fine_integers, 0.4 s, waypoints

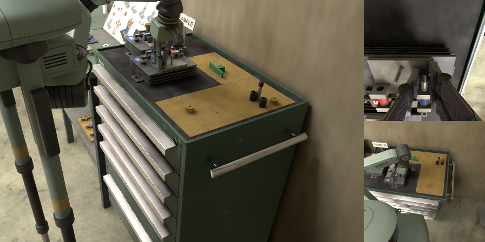R 547 -19 78, 5 25 -97, -98 18 0, 14. Base. Camera -111 -817 545, 57 60 -56, 74 -67 5
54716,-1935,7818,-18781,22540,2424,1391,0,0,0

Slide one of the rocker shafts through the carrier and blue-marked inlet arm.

54875,-1307,7911,-18753,22487,2502,658,-6,3,0
